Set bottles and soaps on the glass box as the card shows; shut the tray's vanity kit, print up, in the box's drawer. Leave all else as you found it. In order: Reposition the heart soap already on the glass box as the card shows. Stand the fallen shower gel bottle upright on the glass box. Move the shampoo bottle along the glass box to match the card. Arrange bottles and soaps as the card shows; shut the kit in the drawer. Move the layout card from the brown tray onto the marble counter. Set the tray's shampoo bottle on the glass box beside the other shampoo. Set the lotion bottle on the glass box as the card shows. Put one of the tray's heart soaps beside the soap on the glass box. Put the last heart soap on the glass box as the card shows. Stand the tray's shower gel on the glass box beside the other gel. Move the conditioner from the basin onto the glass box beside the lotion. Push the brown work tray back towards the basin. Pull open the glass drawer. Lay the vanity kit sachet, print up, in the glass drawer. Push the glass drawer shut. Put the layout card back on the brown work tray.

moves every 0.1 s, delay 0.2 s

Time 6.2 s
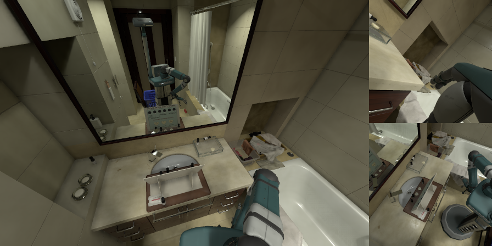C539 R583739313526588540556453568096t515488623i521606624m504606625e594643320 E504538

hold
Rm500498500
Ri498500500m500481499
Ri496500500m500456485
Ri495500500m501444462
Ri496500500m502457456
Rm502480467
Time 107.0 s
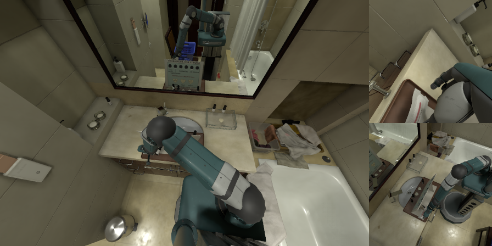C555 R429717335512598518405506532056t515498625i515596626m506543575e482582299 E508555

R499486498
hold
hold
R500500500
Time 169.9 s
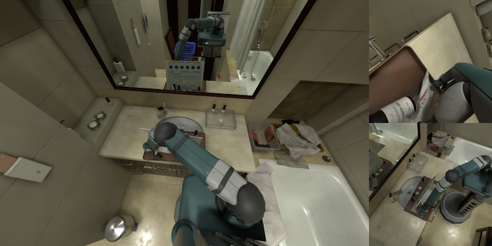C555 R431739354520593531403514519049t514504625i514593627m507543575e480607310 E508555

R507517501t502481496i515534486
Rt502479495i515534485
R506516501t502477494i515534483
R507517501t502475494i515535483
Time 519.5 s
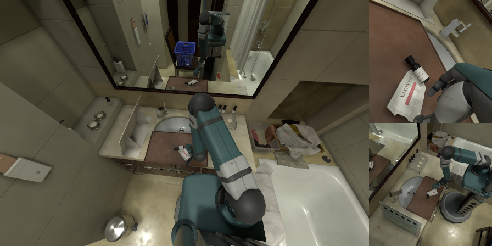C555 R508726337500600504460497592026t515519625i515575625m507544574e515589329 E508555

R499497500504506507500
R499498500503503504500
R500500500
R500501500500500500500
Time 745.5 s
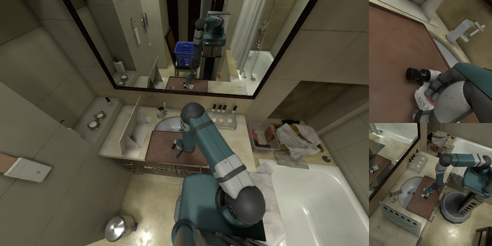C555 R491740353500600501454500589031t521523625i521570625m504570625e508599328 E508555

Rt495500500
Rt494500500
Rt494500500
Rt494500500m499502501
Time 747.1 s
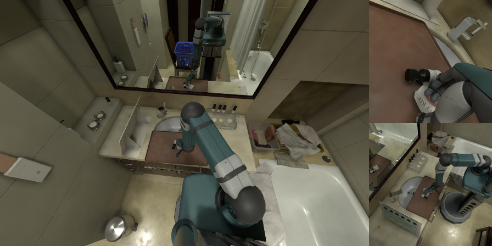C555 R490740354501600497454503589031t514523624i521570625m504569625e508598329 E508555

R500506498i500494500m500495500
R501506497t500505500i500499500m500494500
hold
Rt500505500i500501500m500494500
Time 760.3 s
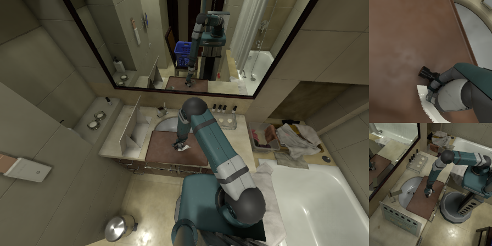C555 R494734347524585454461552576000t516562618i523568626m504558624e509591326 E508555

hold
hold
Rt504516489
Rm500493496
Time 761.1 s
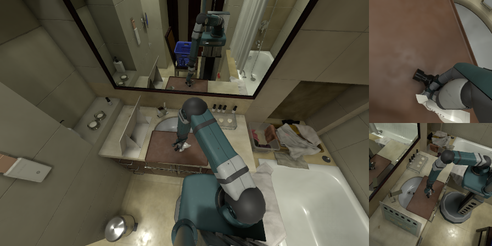C555 R494734347524585454461552576000t515566616i523556622m503555622e509591326 E508555

Rm501496498
hold
R500499500498500499500t504512493i497488495m501497499
R501498501495500497500t504510494
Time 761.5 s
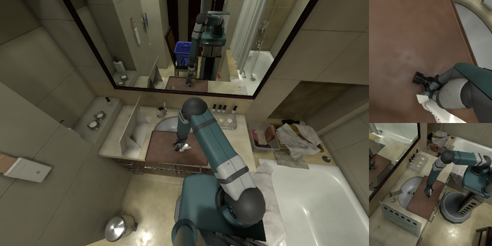C555 R494734347524585454461552576000t515567616i523556622m504554622e509591326 E508555

R501497501492500496500t504511494
R501497501491500495500t504512493i497487495m500496499
R501497500491500495500t504512492i497486495m500496498
R501497500491501495500t504513491i497485494
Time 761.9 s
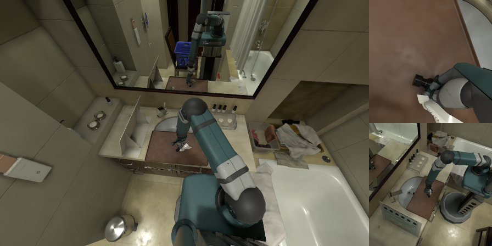C555 R494733347528580447463560571000t515567616i523556622m504554622e509592327 E508555

R501497501491501495500m501495497
R501498501491500496500t505514490i498484493
R501499500493500496500t506515490i498483492
R500500500m501494497
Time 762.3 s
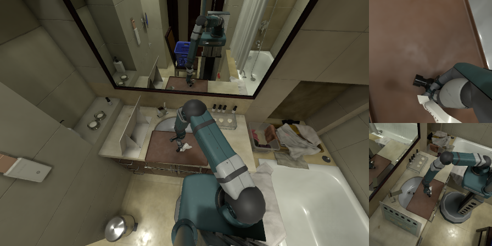C555 R495732346532570436468571562000t513567616i522556623m504553623e509596328 E508555

hold
Rm501495497
hold
Rt508516489
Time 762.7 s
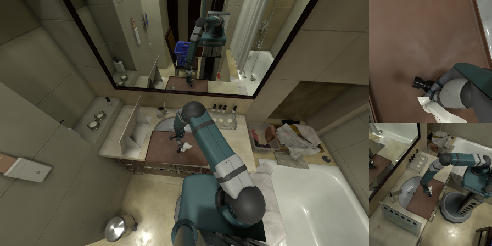C555 R495732346534566433470575559000t512567616i519556623m503552622e508598328 E508555

hold
hold
hold
hold
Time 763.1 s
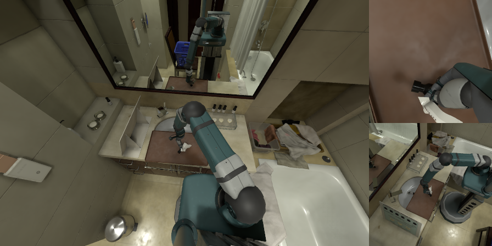C555 R495732346534566433470575559000t511566616i519556623m503552622e508597328 E508555

hold
hold
hold
hold
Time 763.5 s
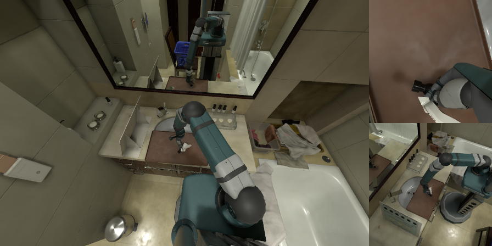C555 R495732346534566433470575559000t511567616i519556623m503552622e508597328 E508555

hold
hold
hold
hold
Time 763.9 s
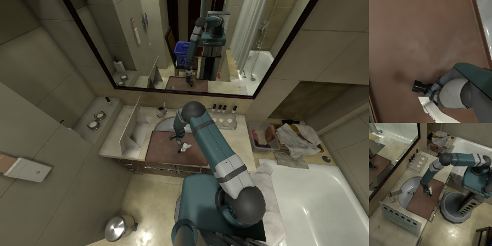C555 R495732346534566433470575559000t511567616i519556623m503552622e508597328 E508555

hold
R500501500
R500502500
R500503500
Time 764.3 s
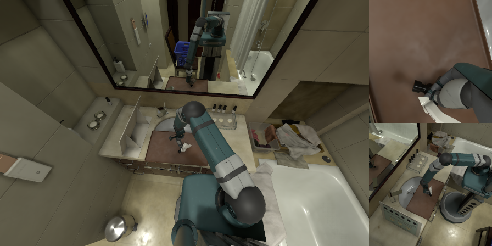C555 R495732346534566433470575559000t511567616i519556623m503552622e508598328 E508555

R501503500t508514491i501485494m501497499
R502502499499500500500t507510495i501488496m501500500
R504502498498500499500t506506497i500491497m501502501
R504502497t504501499i499495498m501503501
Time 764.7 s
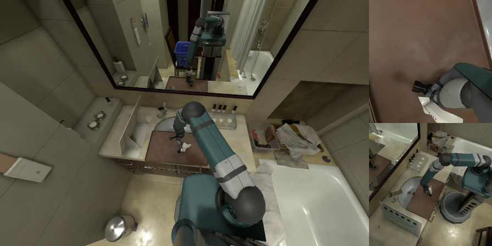C555 R495732346534566433470575559000t512566616i521555622m503550621e508598328 E508555

R504502497498500499500t503497502i499498500m501504502
R505502497t503496502
R505502496498500499500t503497501i499497499
R505502496498501499500t503499501i499495498m500503501
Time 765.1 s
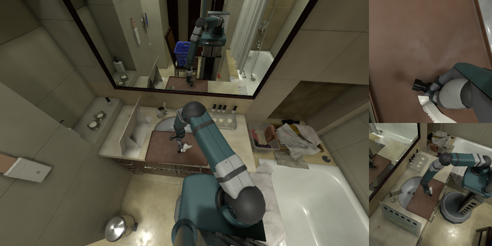C555 R496732345534565432471576558000t514565617i522556623m504551622e509598329 E508555

R505503496498501499500t503500500m500502500
R505502496498500499500t503501500i498494498
R505502496497500499500t503502499m500501500
R506503496t504503499i498493497
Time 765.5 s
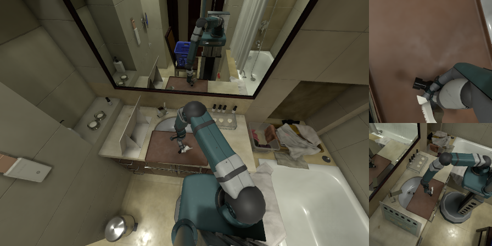C555 R498732344534564431472577558000t514565617i522556623m504552623e509598329 E508555

R506503496497501499500i499492497
R506502495t504505498m501500499
R505502495497501499500t504506497i499491496
R506503495m501499499
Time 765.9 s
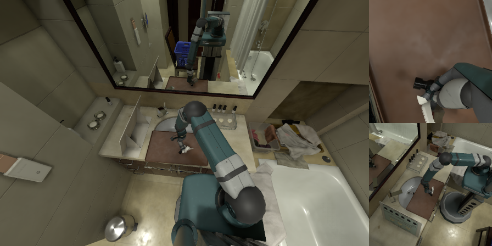C555 R499732344534563430473578557000t513565617i522555623m504552623e510598329 E508555

R506503495497501499500t504507496i498490496
R506503495496501498500t504508496i498490496
R506503495t504509495i498489495m500498498
R507503494t504509494i498488495
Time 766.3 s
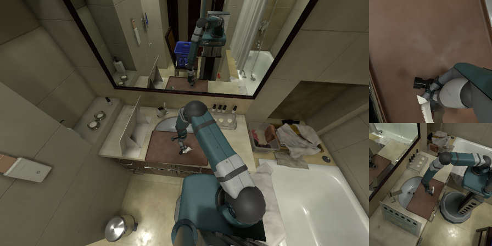C555 R500732343534562429474579556000t514566617i522555623m504552623e510598329 E508555

R507502494496500499500t505510494m500497498
R507502494496501498500t505511493i498487495
R507503495t505512493i498487494m501497498
Rt505513492i498486494m501496497
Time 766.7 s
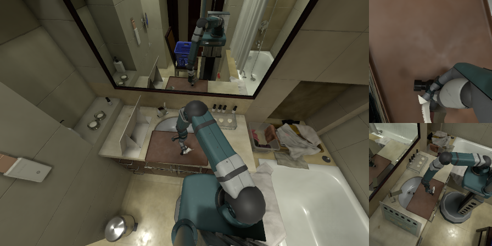C555 R501732341534560428474580555000t513566617i522555623m504552623e511598329 E508555

Rt506513491i498485493
Rt506514491
Rt506515490i499484493m501495497
Rt507516490
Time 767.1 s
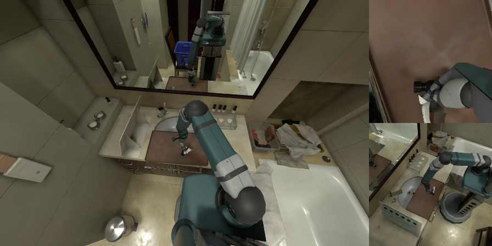C555 R501732341534560428475580555000t512566617i520555623m504552623e511597329 E508555

R505502497t507517489i500483492
hold
hold
Ri494490494m500496497
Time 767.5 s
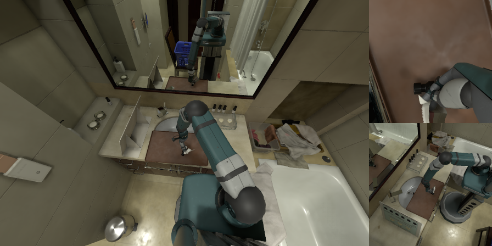C555 R502732341534560428475580555000t515567616i525552622m504551623e511597329 E508555

Ri493491495
Ri494490495
Ri497487494
R503502499i498486493
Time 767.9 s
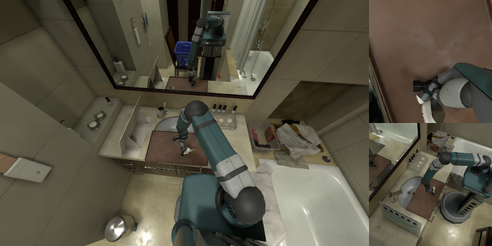C555 R502732341534559427475580554000t514568616i522552622m504549621e511598330 E508555

hold
hold
Rm501498499
hold
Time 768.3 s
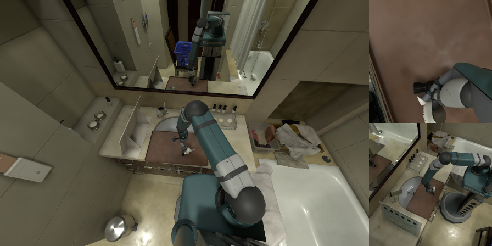C555 R502732340534559427475581554000t513568615i520552622m503548620e511598330 E508555

hold
hold
R503502500498500499500
R503502500498498500500
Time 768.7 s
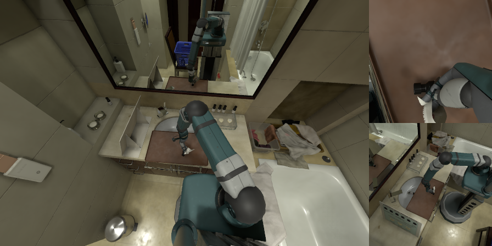C555 R502732340534559427475581554000t513568615i520552622m503548620e511598330 E508555

R504503500498496501500
R505503500497495501500
R505502500497494501500
R505503500497494501500
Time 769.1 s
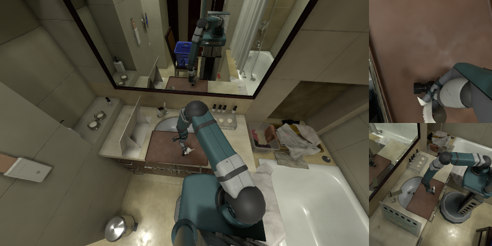C555 R503732341537559428471581551000t513568616i520552622m503547620e511598330 E508555

R505503500498494501500
R505502500498494501500
R504503500497494501500
R504503500497494501500t506510493i500489495m501501500
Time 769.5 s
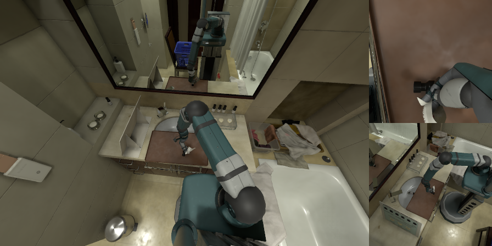C555 R504732341542560432464580548000t513568616i520552622m504547620e511598330 E508555

R504503500498495501500t505507496i500491496m501503501
R503503499498497500500t504503499i500494498m501504502
Rt504504498
Rt503505497i498493497m500503501
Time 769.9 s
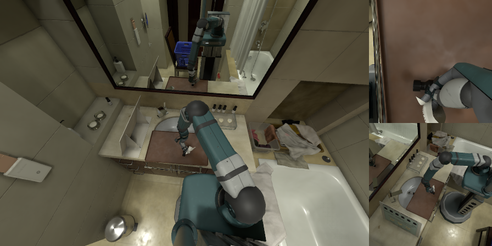C555 R505732342546560434459580544000t514568616i522552622m504547621e512598330 E508555

R502502498t503506496
Rt504507496i498492496m500502500
Rt504507495i498491495
Rt504508495i498490495m501501500
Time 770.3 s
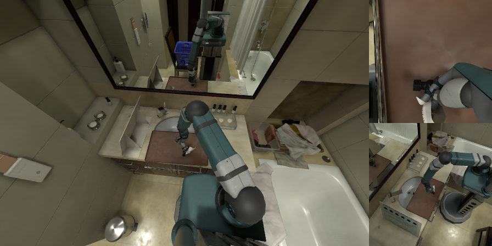C555 R505732341546560434459580544000t514568616i522552622m504548621e512598330 E508555

Rt504509494
Rt504510494i498490495
R502503499498498500500t504511493i498489495m501500500
R503503499497496500500
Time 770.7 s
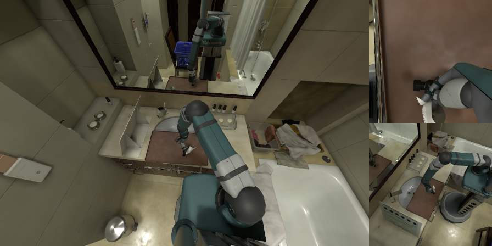C555 R505732342546560434459580544000t515568616i522552622m504548621e512598330 E508555

R503502499497494501500t504512491i498488494
R503502499497494501500t504513491i498487494m500500499
R503503499498494501500t504514490m500499499
R503503499498494501500
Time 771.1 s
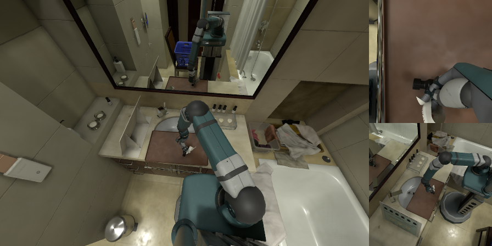C555 R506732342550560437454580539000t515568615i522551622m504547620e512598330 E508555

R503502499497494501500
R503502500497494501500
R503503500498494501500
R503503500498494501500
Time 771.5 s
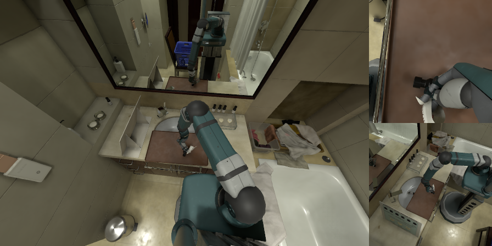C555 R507732343554561442448579533000t515568615i523550622m504547621e512598330 E508555

hold
hold
R500503499498500499500
hold
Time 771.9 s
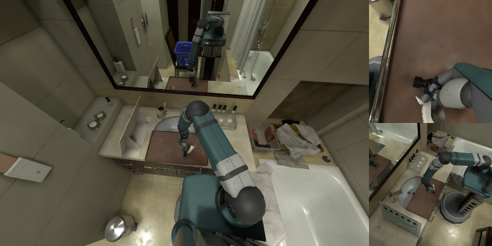C555 R508732343556561444445578531000t515568615i523550622m504547620e512598331 E508555

hold
hold
hold
hold
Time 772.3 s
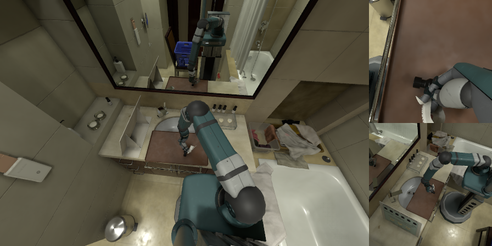C555 R508732343556561444445578530000t515568615i523550622m504546620e512599331 E508555

hold
hold
hold
hold
hold
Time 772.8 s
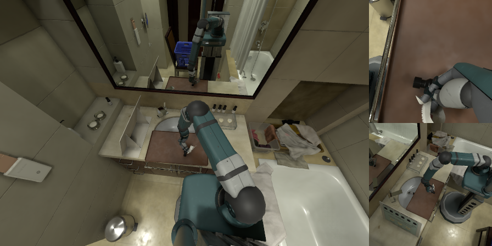C555 R508732343556561444445578530000t515568615i523550622m504546620e512599331 E508555

hold
hold
hold
hold
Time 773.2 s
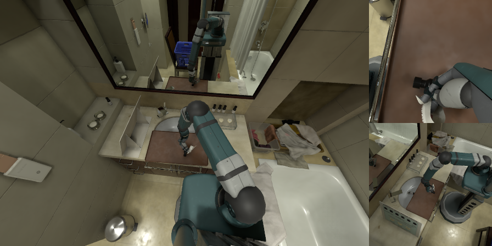C555 R508732343556561444445578530000t515568615i523550622m504546620e512599331 E508555

R501505498500500500500
R503506497502499501500
R504505497503499502500
R504505497503499502500
R504506497503499502500
